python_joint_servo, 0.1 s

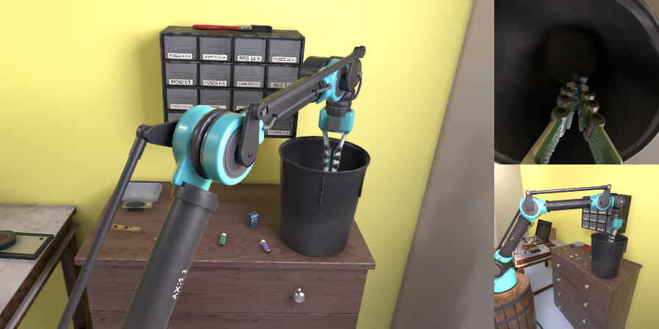R joints 43 35 84 -2 93 -15, 745 -551 226, -6 1 -100, -47 -88 2, 5. Camera -183 -174 680, 90 -14 -42, -14 -99 4
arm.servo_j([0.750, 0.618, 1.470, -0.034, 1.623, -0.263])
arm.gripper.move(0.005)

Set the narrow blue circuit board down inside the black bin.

arm.servo_j([0.753, 0.648, 1.588, -0.037, 1.655, -0.267])
arm.gripper.move(0.000)
